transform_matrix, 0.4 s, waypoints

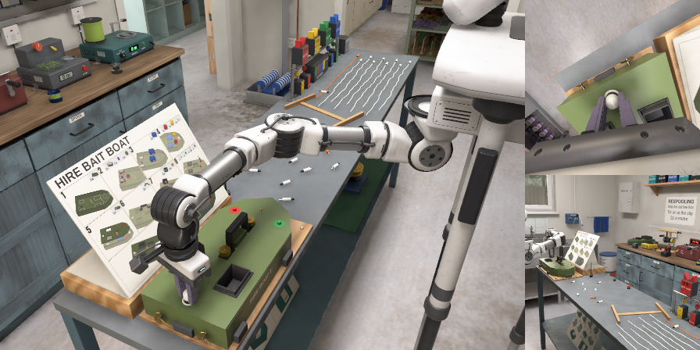R 591 548 97, 0 0 -100, 97 -25 0, 21. Base. Camera 164 1028 790, 39 -74 -55, -89 -45 -2
matrix: 0.254 0.967 0.002 0.591 0.967 -0.254 -0.004 0.548 -0.003 0.003 -1.000 0.097; gripper: 0.021
base: 0.000 0.000 0.000

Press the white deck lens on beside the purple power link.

matrix: 0.254 0.967 0.002 0.590 0.967 -0.254 -0.004 0.548 -0.004 0.003 -1.000 0.097; gripper: 0.036
